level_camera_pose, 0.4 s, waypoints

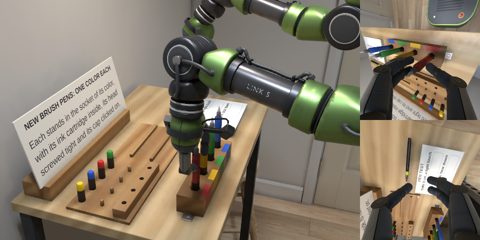R 55 446 1157, 0 100 -1, 100 0 -8, 30, tips 0 -24 145, 12 23 147, -12 23 146. L 36 467 711, 17 87 46, -31 49 -82, 24, tips 0 21 145, 12 -20 147, -12 -21 147. Base. Camera 585, 0 47 88, 100 -1 0
R514611539500600499600500492030t500500500i500500500m500500500 L509617428517587546469549418024t500500500i500500500m500500500 B500500500

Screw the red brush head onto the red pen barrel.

R514611539499600500600501492030i500501500 L510617428471587539551549429024 B499500500
